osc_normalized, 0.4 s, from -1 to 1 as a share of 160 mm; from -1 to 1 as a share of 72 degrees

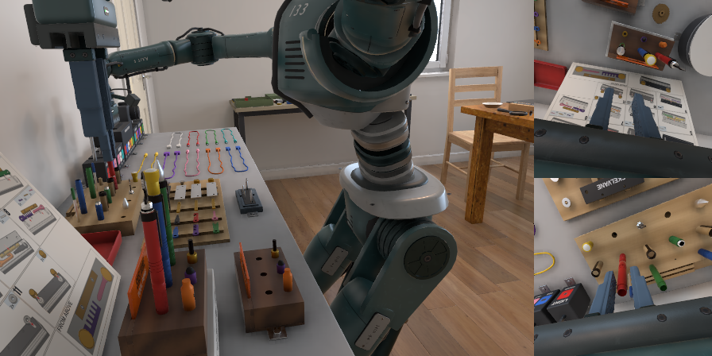R 563 -205 125, -1 0 -100, -1 100 0, 22. L 381 356 291, 1 -1 -100, -9 100 -1, 27. Base. Camera 232 785 354, -6 -95 -30, -100 7 -5

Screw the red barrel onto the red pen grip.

[-0.002, 0.001, 0.000, 0.001, 0.000, 0.276, 1.00, 0.000, 0.000, 0.000, 0.000, 0.000, 0.000, 0.50, 0.000, 0.000, 0.000]
